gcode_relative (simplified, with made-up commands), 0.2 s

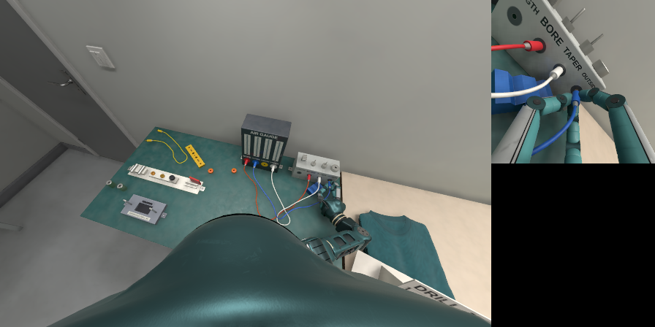R 410 -426 850, 95 -30 -12, -23 -90 37, 4, tips 0 -8 150, 16 9 151, -3 2 148. Base. Camera 100 -5 1552, 55 -4 -83, -7 -100 0

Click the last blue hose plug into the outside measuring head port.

G91 G1 X1.3 Y-0.7 Z-0.6 A0.0 B-0.6 C0.0 S26.2
M100 (thumb) 0.0 3.7 -4.0
M100 (index) -4.6 -2.6 -5.6
M100 (middle) 4.1 -2.1 -6.1
